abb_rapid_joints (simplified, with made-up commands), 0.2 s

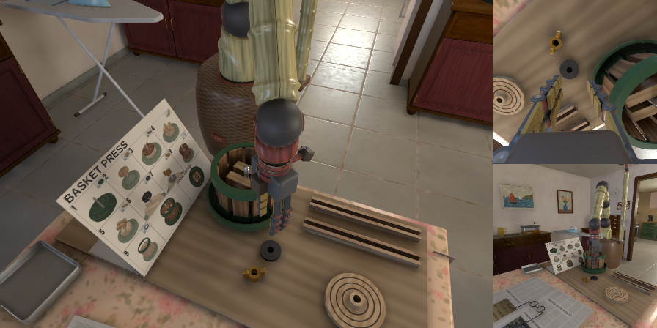R joints -38 20 32 88 1 40 61, 485 358 938, -1 0 -100, -41 -91 0, 46. Torso joints 260. Base. Camera 852 516 1519, -60 -36 -71, -52 86 0
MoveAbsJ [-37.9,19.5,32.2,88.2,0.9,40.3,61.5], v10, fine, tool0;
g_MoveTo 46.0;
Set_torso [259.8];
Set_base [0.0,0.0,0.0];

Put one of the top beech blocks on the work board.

MoveAbsJ [-36.8,14.4,31.6,91.9,0.4,42.7,78.8], v300, fine, tool0;
g_MoveTo 31.8;
Set_base [0.2,-0.1,0.0];
